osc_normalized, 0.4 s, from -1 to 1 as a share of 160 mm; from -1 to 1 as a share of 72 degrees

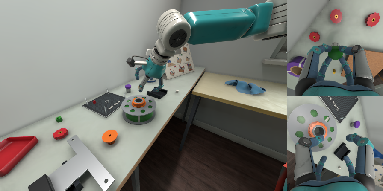R 472 -261 1075, 52 1 -85, 43 -87 26, 74, tips 0 -44 123, 44 0 123, 0 44 122, -44 0 123. L 385 537 1043, 1 1 -100, 43 -90 0, 29, tips 0 21 122, 20 0 123, 0 -21 122, -22 0 122. Base. Head -32 30. Camera 153 -48 1237, 73 -46 -50, -53 -85 0

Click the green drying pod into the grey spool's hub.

[0.000, 0.000, 0.000, 0.000, 0.000, 0.000, -0.18, 0.000, 0.000, 0.000, 0.000, 0.000, 0.000, 0.000, 0.000, 0.000, 0.000, 0.000, 0.000, 0.148, -0.407, 0.135, 0.078, -0.155, -0.139, 0.77, 0.000, 0.000, 0.000, 0.000, 0.000, 0.000, 0.000, 0.000, 0.000, 0.000, 0.000, 0.000, 0.000, 0.000, 0.000, 0.000, 0.000]
